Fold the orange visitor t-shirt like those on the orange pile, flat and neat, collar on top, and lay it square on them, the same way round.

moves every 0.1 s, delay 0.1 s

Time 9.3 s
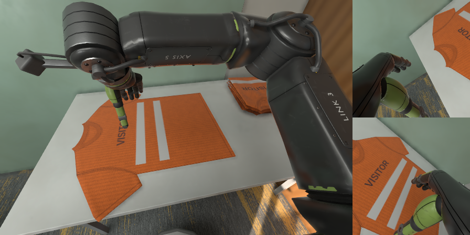C546 R473562326500600500486500599096t515488623i521606624m504606625r487607622l472604602e552520313 L380544299500600499514499401096t515512623i521394624m504394625r487393622l472396602e372538214 E492547

E540547
hold
hold
hold
hold
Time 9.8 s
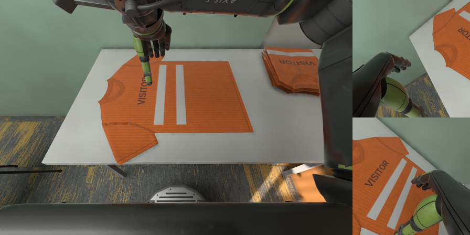C556 R487559331500600500500500600096t515488623i521606624m504606625r487607622l472604602e564517307 L391541318500600499500499400096t515512623i521394624m504394625r487393622l472396602e371535235 E500556

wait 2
R509504500t500502501i500498501m500498500r500498500l500498501 L505506501t500498501i500502501m500502500r500502500l500502501
R519510502t500512501i500488501m500488500r500488500l500491505 L508514504t500489501i500512501m500512500r500512500l500509505
R529517504t500511501m500488500r500488500l500492504 L513522507m500512500r500512500l500508504
R536522504t500513500i500489500m500488500r500489500l501493503 L516528509t500487500i500511500m500512500r500512500l501507503
R539524504t500505501i500499500m500499500l501495502 L517531510t500495501i500501500m500501500r500506500l501504502
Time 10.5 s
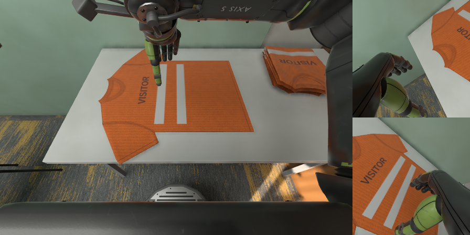C556 R494563332500600500500500600082t515498624i521595626m504596625r488596622l472597606e571520308 L394547320500600499500499400083t515503624i521405626m504404625r487403622l472403606e371538236 E500556

R539524504t501519500i500491501m500494500r500495500l500497501 L516531510t500480500i500510501m500506500r500505500l500503501
R539524504t500506500i500498500m500498500 L516531510t500493500i500502500m500502500
R538524504t501517498i500491500m500494500 L516532510t501482498i500509500m500506500
R538524504t499492499i500501499m500499500 L517531510t500508499i500498499m500501500
R539524504 L517531509501500500500
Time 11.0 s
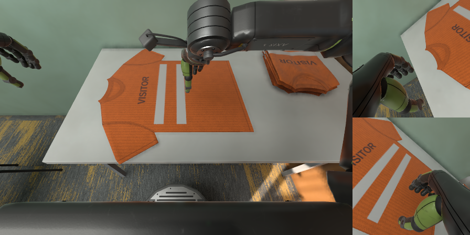C556 R514577335500600500500500600058t516515625i521586626m504589625r488589622l473588610e591529305 L402565325500600499500499400057t515485625i521414626m504411625r488411622l473409609e370544238 E500556

R539524504 L517531509
R539524504t500496500 L516531510i500499500
R539524504 L516531511
R539524504 L517531510
R538524505 L517531510
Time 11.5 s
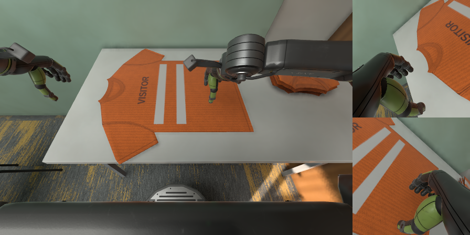C556 R535591337500600500500500600068t515505624i521588625m504589625r488589622l473588610e610539295 L410582331500600499501499400068t515494624i521412625m504412625r488411622l473409609e371534241 E500556

R538524505 L516531510
R539524504 L516531510
R539524504e522509472 L516531510501500500500
R538524504 L516531510
R538524504 L516531510
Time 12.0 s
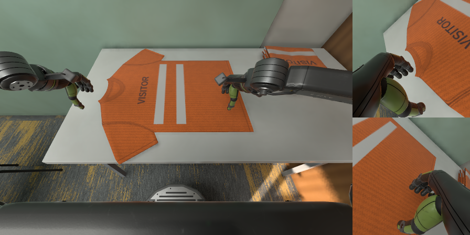C556 R555605340500600499500501600068t515505624i521588625m504589625r488589622l473588610e623547280 L419600337500600499500499400068t515494624i521412625m504412625r488411622l473409609e376525255 E500556

R538524504 L516531510
R537523504 L516530510
R530519503501500500500 L513524508
R522513502 L509517504
R511506501 L504508502
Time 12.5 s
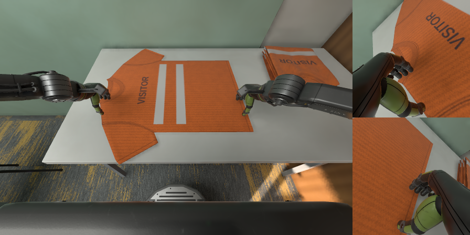C556 R574618342500600500500500600068t515505624i521588625m504589625r488589622l473588610e630552268 L427617342500600499500499400068t515494624i521412625m504412625r488411622l473409609e381527271 E500556

L500502500
hold
hold
hold
hold
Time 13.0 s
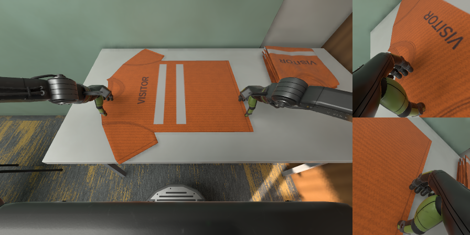C556 R577619343500600500500500600068t515505624i521588625m504589625r488589622l473588610e631552266 L428619343500600500501500400068t515494624i521412625m504412625r488411622l473409609e382528273 E500556

R500498499 L500498499
hold
R500498498 L500498498
hold
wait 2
R500504500 L498505500
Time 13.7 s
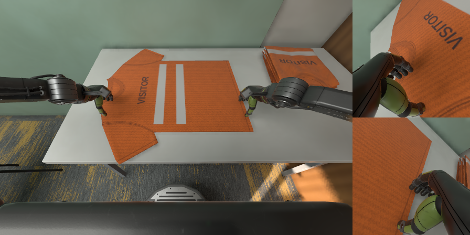C556 R577619343500600500500500600068t515505624i521588625m504589625r488589622l473588610e631552266 L428619343500600500501500400068t515494624i521412625m504412625r488411622l473409609e382528273 E500556

R499510501 L498510500500501500500e501503504
R499513502500500501500 L498513499e503502506
R500512502 L498512499e503502506
R500507500 L498507499e501502503
hold
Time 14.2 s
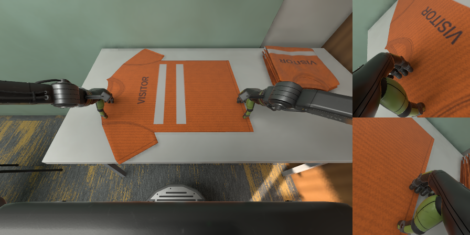C556 R577625344500600500500500600068t515505624i521588625m504589625r488589622l473588610e630554268 L427625343500600500500500400068t515494624i521412625m504412625r488411622l473409609e383530275 E500556

hold
hold
R501499499
R500501499 L500501500
R500502499 L500502500
R500503499 L501502499
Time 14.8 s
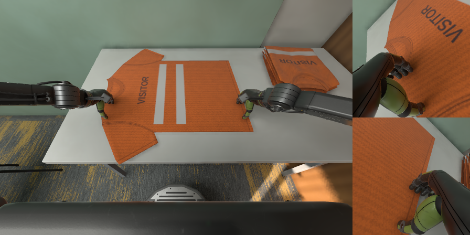C556 R577625344500600500500500600068t515505624i521588625m504589625r488589622l473588610e630554268 L426625343500600500500500400068t515494624i521412625m504412625r488411622l473409609e383530276 E500556

R500503499 L501502499
R500502499 L500503499
R500502499 L500503499
R500503499 L500502499
L500503499
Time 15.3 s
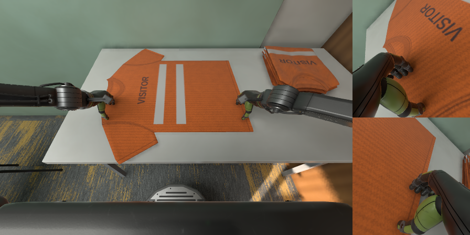C556 R577627344500600501500499600068t515505624i521588625m504589625r488589622l473588610e630555268 L427627343500600500500500400068t515495624i521412625m504412625r488411622l473409609e383531276 E500556

Lt500500501
hold
hold
hold
hold
Rt500506500i500494500m500495500r500495500l499498500 Lt500497500i500505500m500505500r500505500l500507501
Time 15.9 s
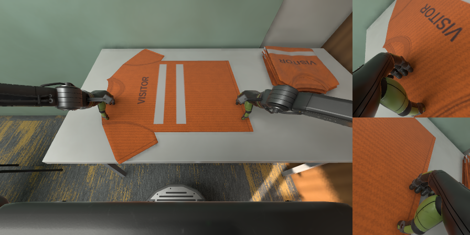C556 R577627344500600501500499600068t515505624i521588625m504589625r488589622l473588610e630555269 L427627343500600500500500400068t515495625i521412625m504412625r488411622l473409609e383531277 E500556

Rl499498500
Rt500506500i500494500m500495500r500495500l499499499 L499502499i500505500m500505500r500505500l500505500
Rt500506500i500495500m500495500r500495500l499502498 Lt501496500i500505500m500505500r500505500l500504500
Rt500506500i500495500m500495500r500495500 Li500505500m500505500r500505500l500504500
Ri500495500m500495500r500495500l500505498 Lt500496500i500505500m500505500r500505500l500504500
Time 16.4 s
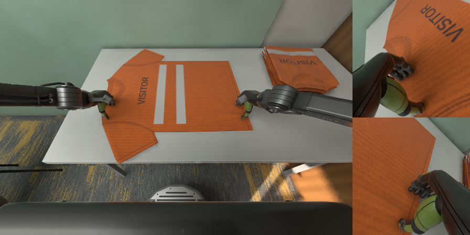C556 R577627344500600500500500600056t515510624i521580625m504582625r488581622l473584610e630555269 L427627343500600500500500400059t515493625i521418625m504419625r488420622l473419609e383531277 E500556

Rt500505500i500495500m500496500r500495500l500506499 L499503498t500496500i500505500m500505500r500505500l500504500
Rt500505500i500495500m500496500r500495500 Lt500495500i500505500m500505500r500505500l500504500
R500503499t500505500i500495500m500496500r500495500 Lt500495500i500505500m500505500r500505500l500504500
Rt500505500i500495500m500496500r500495500 Lt500495500i500505500m500504500r500505500l500504500
Ri500495500m500496500r500495500 Lt500494500i500505500m500504500r500505500l500504500
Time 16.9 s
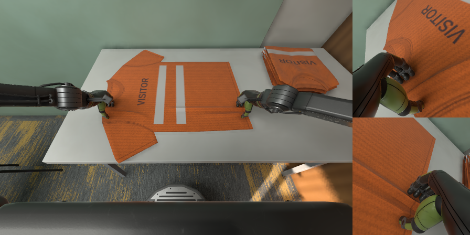C556 R577627344499600501500499600045t515515624i521574625m504575625r488573622l472590609e630555269 L427627343500600500500500400049t515489624i521425625m504425625r488427622l473426609e383531277 E500556

Rt500504500i500495500m500496500r500495500 L500502499t500494500i500505500m500504500r500505500l500504500
Rt500505500i500495500m500496500r500495500 Lt500494500i500505500m500504500r500505500l500505500
Ri500495500m500496500r500495500 L499503499t500494500i500505500m500504500r500505500l500505500
Rt501504500i500495500m500496501r500495500 Lt500494500i500505500m500504500r500505500l500505500
Rt501504500i500495500m500496501r500495500 Lt500494500i500505500m500504500r500505500l500505500
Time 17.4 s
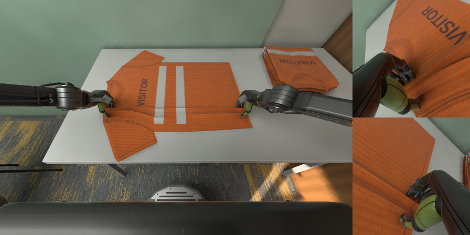C556 R577627344499600501500499600035t515518624i521567625m504569625r488565622l472590609e630555269 L427627343500600500500500400036t515482625i521431626m504431625r488436622l472433609e383531277 E500556

R500502499t500504500i500495500m500496500r500495500 Lt500494500i500505500m500504500r500505500l500506500
Rt500504500i500494500m500495500r500494500 Lt500494500i500506500m500504500r500505500l500506500
R500503499t500504500i500494500m500495500r500494500 Lt500493500i500506500m500504501r500505500l500506500
Rt500505500i500494500m500495500r500494500 L499502498t500493500i500506500m500504501r500505500l500506500
Ri500494500m500495500r500494500 Lt500493500i500506500m500505500r500505500l500506500
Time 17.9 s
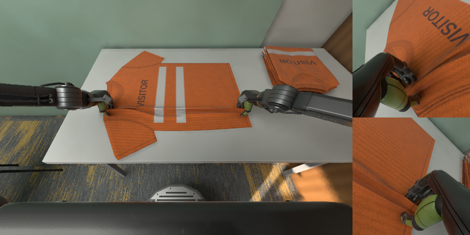C556 R577626344499600501500499600023t515522624i521560626m504562625r488556622l472590609e630555269 L427627343500600500500500400021t515474625i521438626m504438626r488444622l472443610e383531277 E500556

Rt500499500i500493499m500495500r500494500 Lt500493500i500507500m500506500r500505500l500506500
Ri500493499m500495500r500494499 L500503499t500493500i500507500m500506500r500506500l500506500
Ri500494499m500495500r500495499 Lt500493499i500508499m500506499r500506500
Ri500495499m500495500 L499503498t500492500i500508499m500506500
Ri500495499m500495500 Lt500493500i500507499m500505500
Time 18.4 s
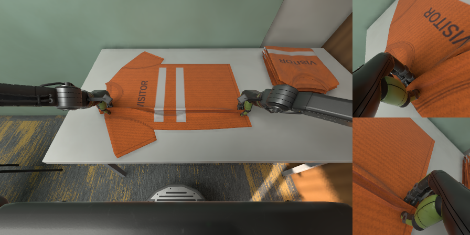C556 R577627344499600501500499600016t515522624i521552625m504554625r488548621l472590609e630555269 L427627343500600500500500400005t516467625i521447626m504446625r487451622l472450610e383531277 E500556

Rm500495500 Lt499497499m500505500
Ri500497499m500495500 L499503498m500506499
Rt500502500i500501500m500501500l500498501 Lt501478493i499510496m500505497
Rt501518496i499494497m500498498l500497501 Lt503462484i498517492m501508495
Rt503533489i498486493m500494496 Lt506452475i497522488m501511493
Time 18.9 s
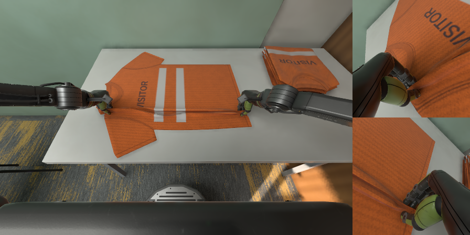C556 R577627344499600500500500600010t515523624i521548624m504549625r488547621l472589609e630555269 L427627343500600500500500400001t516467626i522451625m504449626r487452622l472451610e383531277 E500556

Rt504540483i497480490m501490495
Rm501490495l500499500 L499502499
Rt504537482i497479489m500490495 Li497525487
Rt504538482i497478488m499489495 Li497526487
Rt504539481m501488495l500499500 Lt506455475m504512494
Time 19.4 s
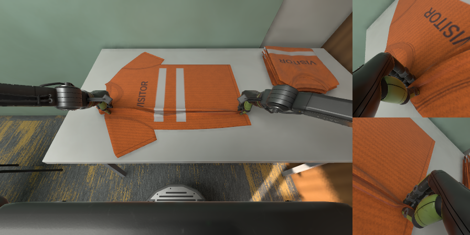C556 R577627344499600500500500600002t516530624i521547625m504547624r488547621l472586610e630555269 L427627343500600500500500400000t516464625i521448626m501449625r487452622l472451610e383531277 E500556

Rt504540481 L499503499
R501503498 Lm501513493
Rt504540480 L500502499500500499500
R500503499t504540480
hold
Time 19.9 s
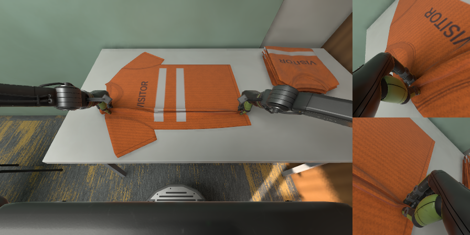C556 R577627344499600501500499600001t516531624i521548625m504546625r488547621l472585610e630555269 L427627343500600500500500400000t517464625i522449626m509449626r487452622l472451610e383531277 E500556

L500503499
hold
hold
L500502499
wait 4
L500503499
hold
hold
L499502499
hold
hold
L500503499
hold
hold
R500502499
hold
hold
R501498499 L500498500
R501492500 L499492500e506487502
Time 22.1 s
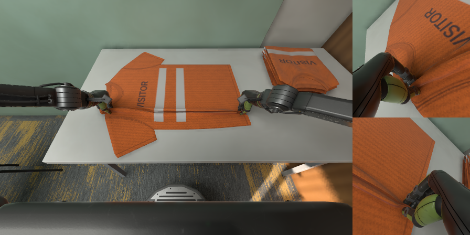C556 R577627344500600500500500600001t516531624i521548625m504546625r488547621l472585610e630555269 L427627343500600500500500400000t517464625i522449626m509449626r487452622l472451610e383531276 E500556

R501485502499500499500 L499485502500500501500e508480502
R501480503m502489493 L500479503e508478500
R501477504 L500477504e508479499
R501478504 L499478505e507481498
R500478507 L499478507e507483498
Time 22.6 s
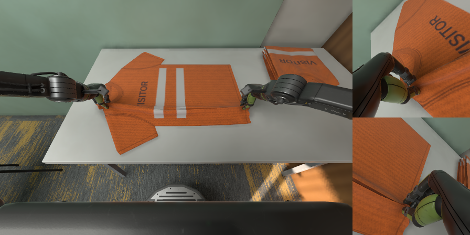C556 R577618345500600499500501600000t516532624i521548625m503546625r488547621l472585610e630552268 L426618345500600500500500400000t517464625i522449626m509448626r487452622l472451610e386522276 E500556

R500479509 L499478509499500500500e506487498
R500479510 L499479510
R500480510 L500480510
R500483509 L500484508
R500488506500499500500i497476487 L500488506
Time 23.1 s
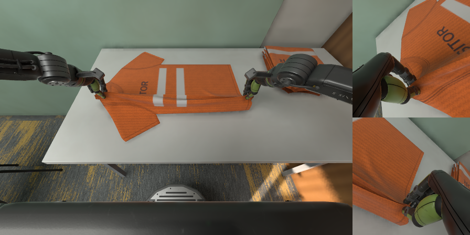C556 R577607351500600499500501600000t516532624i521549625m503546625r488547621l472585610e629549270 L426607350500600499500499400000t517464625i522449626m509448626r487452622l472451610e390514275 E500556

Rt504539480 L500494503
R500497500
hold
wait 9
L500498499
hold
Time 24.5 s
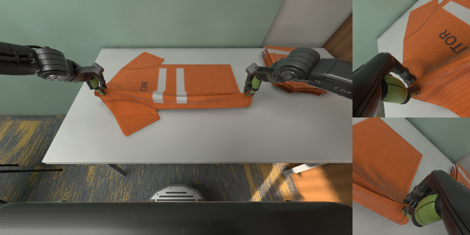C556 R577605352500600499499501600000t517532624i521549625m503546625r488547621l472585610e629548271 L426605352500600499500499400000t517463625i522448626m509448626r487452622l472451610e392512275 E500556

hold
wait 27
R500493502501500500500 L499494501501500500500
R500487504502500500500 L499487504502500500500
R500480507504500500500 L500480508504500500500
R500476510504500500500 L500476510505500500500e499496495
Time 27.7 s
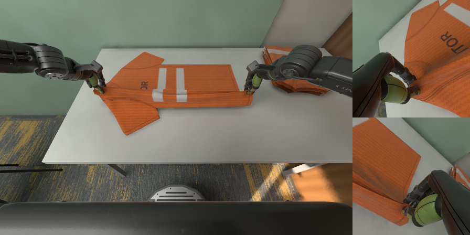C556 R577603353500600501499499600000t517533624i521549625m503546625r488547621l472585610e629548271 L426603353500600501500501400000t517463625i522448626m509448626r487452622l472451610e392511274 E500556

R501474512504500500500 L500474512505500500500e495500494
R501474513505500500500 L499475513504499500500e497500496
R500475514505501500500 L499476513504499500500e501497498
R500476514505501500500 L500476514505500500500e504494499
R500477514505500500500 L499476515505500500500
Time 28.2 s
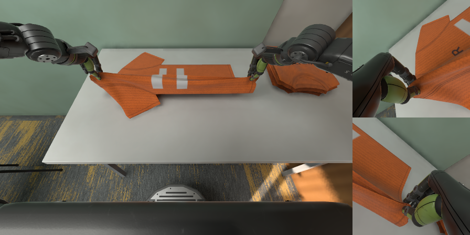C556 R578590361500600509500491600000t517533624i521549625m503546625r488547621l472585610e627545273 L426590360500600509501509400000t517463625i522448626m509448626r487452622l472451610e391509272 E500556

R501477515505500500500 L499477515505500500500
R501478516505500500500 L500478516505500499500e501501503
R500479517505500500500 L500479517505500499500e499506505
R500480518504500500500 L499480518504500500500e501504506
R500480519504500500500 L499480519504500500500
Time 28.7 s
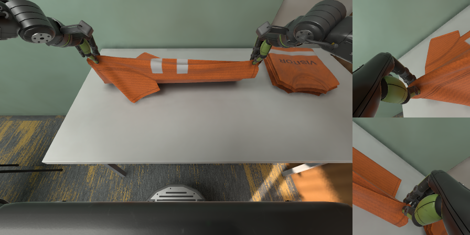C556 R578578371500598518500482598000t517533624i521549625m503546625r488547621l472585610e624541278 L426577371500598518501518402000t517463625i522448626m509448626r487452622l472451610e393509274 E500556

R500480520505500500500 L499481520505500500500
R500482520505500500500 L500482520505500500500
R501485516504500500500 L500485517504500500500e504504509
R500489511503500500500 L500489512503500500500e499509507
R500494505
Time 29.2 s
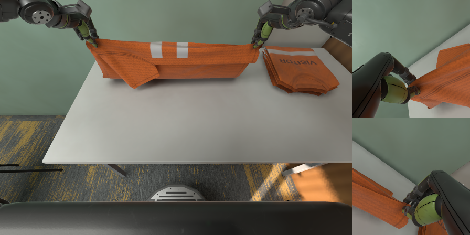C556 R578569381500597525500475597000t517533623i521550625m503546625r488547621l472585610e621539282 L426569381500597525500525403000t517463625i522448626m509448626r487452622l472451610e395509277 E500556

L499497500
hold
hold
L500499499
hold
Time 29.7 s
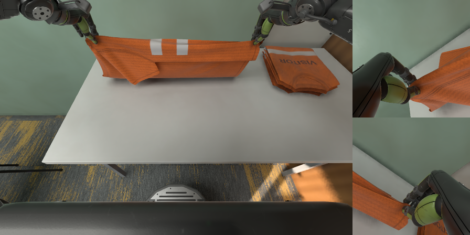C556 R578568383500597526500474597000t517533623i521550625m503546625r488547621l472585610e620539283 L426568382500596526500526404000t517463625i522448626m509448626r487452622l472451610e395510278 E500556

hold
hold
hold
hold
hold
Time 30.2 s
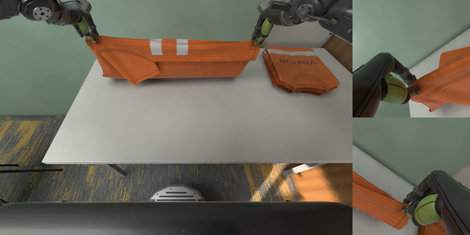C556 R578568383500597526500474597000t517533623i521550625m503546625r488547621l472585610e620539283 L426568382500597526500526403000t517463625i522448626m509448626r487452622l472451610e395510278 E500556

hold
hold
hold
hold
hold
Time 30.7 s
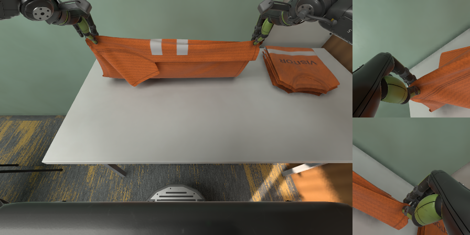C556 R578568383500597526500474597000t517533623i521550625m503546625r488547621l472585610e620539283 L426568382500597526500526403000t517463625i522448626m509448626r487452622l472451610e395510278 E500556

hold
hold
hold
hold
hold
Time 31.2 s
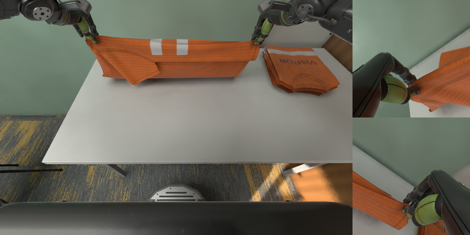C556 R578568383500597526500474597000t517533623i521550625m503546625r488547621l472585610e620539283 L426568382500597526500526403000t517463625i522448626m509448626r487452622l472451610e395510278 E500556

hold
hold
hold
hold
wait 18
R500502496 L500502496
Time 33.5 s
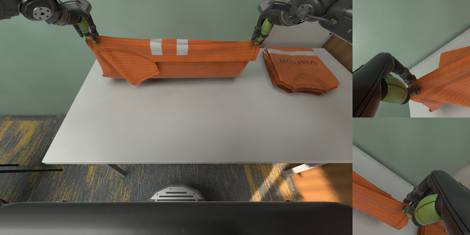C556 R578568383500597526500474597000t517533623i521550625m503546625r488547621l472585610e620539283 L426568382500597526500526403000t517463625i522448626m509448626r487452622l472451610e395510278 E500556

R500505492 L500506492
R500509488 L499509487
R501512485500500499500 L499511484
R501512482 L500512482500501500500
R500511481 L500512481
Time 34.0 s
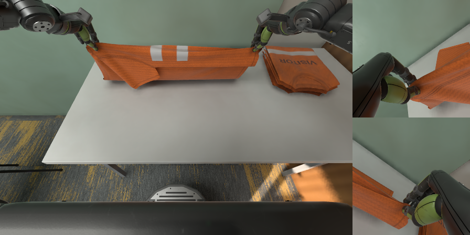C556 R578574376501597526500474597000t517533623i521550625m503546625r488547621l472585610e624541279 L426574376500596526500526404000t517463625i522448626m509448626r487452622l472451610e391512274 E500556

R500509481501500500500e509502486 L500510481
R500509480 L499508480501500500500
R500508480501500500500 L499509480
R500509480502500500500 L500510480501500500500
R500511482502500500500 L500511481502500500500
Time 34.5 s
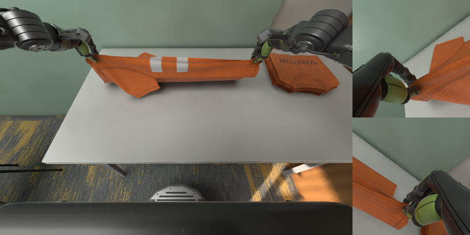C556 R578579366501596529500471596000t517534623i521550625m503546625r488547621l472585610e628544271 L426579366500596528500528404000t517463625i522448626m509448626r487452622l472451610e385516268 E500556

R500512483502499500500 L499512483502500500500
R500513483502499500500 L499514484502500500500
R500514483502500500500 L500515484502500500500
R500516484502500500500 L500515484503500500500
R500516486502500500500 L500515485
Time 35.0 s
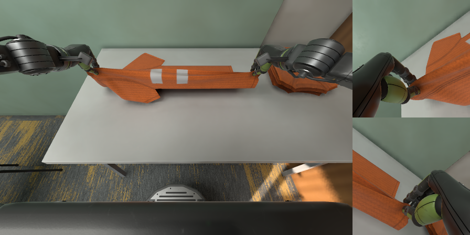C556 R578586359501595532500468595000t517534623i521550626m503546625r488547621l472585610e631547265 L426586359500595532500532405000t517463625i522448626m509448626r487452622l472451610e380523264 E500556

R500514489502500500500 L500513489502500500500
R500510492 L500510492
L500505496
hold
R501499499
